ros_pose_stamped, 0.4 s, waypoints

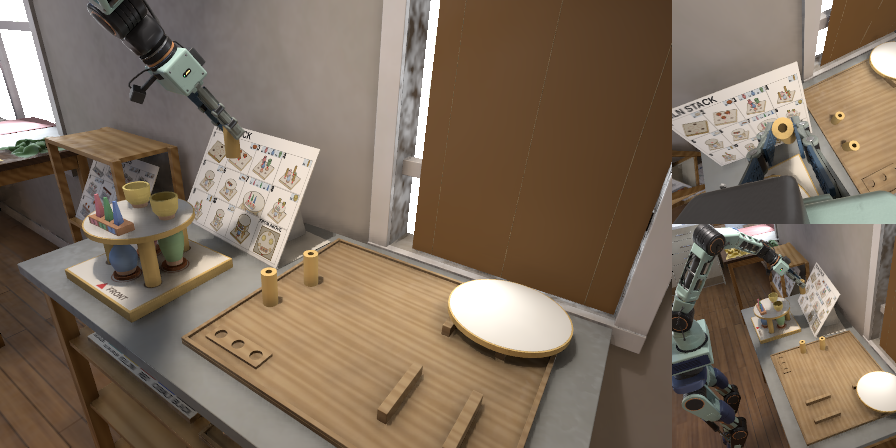R 640 160 331, 62 -15 -77, -21 -98 1, 29. Base. Camera 52 -542 539, 73 52 -44, 59 -81 2
pose: {position: {x: 0.6398, y: 0.1599, z: 0.3309}, orientation: {x: 0.936, y: -0.099, z: 0.336, w: 0.042}}
gripper: {position: 0.0290}
base: {forward: 0.0000, left: 0.0000, turn_left: 0.000}

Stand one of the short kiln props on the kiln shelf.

pose: {position: {x: 0.5941, y: 0.2392, z: 0.3327}, orientation: {x: 0.936, y: -0.099, z: 0.335, w: 0.042}}
gripper: {position: 0.0195}
base: {forward: 0.0000, left: -0.0002, turn_left: 0.000}
